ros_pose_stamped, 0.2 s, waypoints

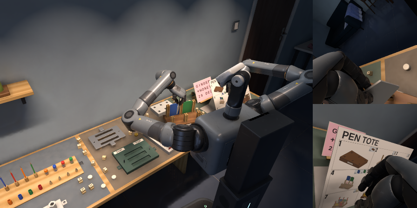R 419 -400 243, -1 -1 -100, 82 -57 -1, 15, tips 17 31 124, 25 63 125, 6 62 125, -13 41 66. L 493 -49 218, 20 -22 -96, 75 66 0, 0, tips 16 -37 123, 24 -52 124, 6 -52 124, -13 -42 57. Base. Camera -445 654 1012, 71 -41 -57, -48 -88 2
right_pose: {position: {x: 0.4187, y: -0.3997, z: 0.2429}, orientation: {x: -0.887, y: -0.461, z: 0.006, w: 0.000}}
right_gripper: {position: 0.0150}
right_thumb: {thumb_x: 0.0171, thumb_y: 0.0312, thumb_z: 0.1239}
right_index: {index_x: 0.0249, index_y: 0.0629, index_z: 0.1250}
right_middle: {middle_x: 0.0056, middle_y: 0.0624, middle_z: 0.1246}
right_ring: {ring_x: -0.0132, ring_y: 0.0407, ring_z: 0.0663}
left_pose: {position: {x: 0.4934, y: -0.0487, z: 0.2178}, orientation: {x: 0.405, y: 0.902, z: -0.062, w: 0.136}}
left_gripper: {position: 0.0000}
left_thumb: {thumb_x: 0.0164, thumb_y: -0.0373, thumb_z: 0.1232}
left_index: {index_x: 0.0240, index_y: -0.0523, index_z: 0.1245}
left_middle: {middle_x: 0.0056, middle_y: -0.0516, middle_z: 0.1240}
left_ring: {ring_x: -0.0135, ring_y: -0.0420, ring_z: 0.0565}
base: {forward: 0.0000, left: 0.0000, turn_left: 0.000}

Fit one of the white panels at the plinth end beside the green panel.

right_pose: {position: {x: 0.4184, y: -0.3994, z: 0.2427}, orientation: {x: -0.887, y: -0.461, z: 0.006, w: 0.001}}
right_gripper: {position: 0.0152}
right_thumb: {thumb_x: 0.0170, thumb_y: 0.0313, thumb_z: 0.1239}
right_index: {index_x: 0.0252, index_y: 0.0632, index_z: 0.1247}
right_middle: {middle_x: 0.0056, middle_y: 0.0626, middle_z: 0.1247}
right_ring: {ring_x: -0.0134, ring_y: 0.0408, ring_z: 0.0658}
left_pose: {position: {x: 0.5007, y: -0.0902, z: 0.2227}, orientation: {x: 0.327, y: 0.932, z: -0.050, w: 0.147}}
left_gripper: {position: 0.0008}
left_thumb: {thumb_x: 0.0197, thumb_y: -0.0615, thumb_z: 0.1130}
left_index: {index_x: 0.0230, index_y: -0.0392, index_z: 0.1189}
left_middle: {middle_x: 0.0056, middle_y: -0.0405, middle_z: 0.1179}
left_ring: {ring_x: -0.0133, ring_y: -0.0421, ring_z: 0.0565}
base: {forward: -0.0002, left: 0.0000, turn_left: 0.000}
